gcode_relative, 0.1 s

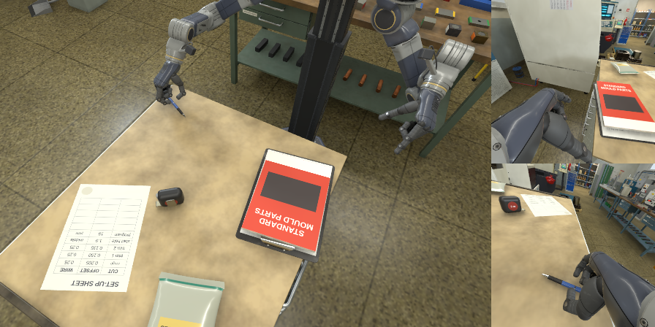R 542 -347 20, 16 34 -93, 91 -42 0, 13, tips 17 28 106, 17 67 108, 6 44 74, -10 40 66, -22 39 60. L 458 341 167, 34 -51 -79, -83 -56 0, 72, tips 16 12 123, 15 -105 124, 6 -44 75, -10 -40 67, -21 -39 59. Camera 1102 230 778, -50 -25 -83, -48 88 2

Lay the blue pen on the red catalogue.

T1 G91 G1 X1.8 Y0.7 Z-7.6 A0.0 B0.0 C0.0 S12.5
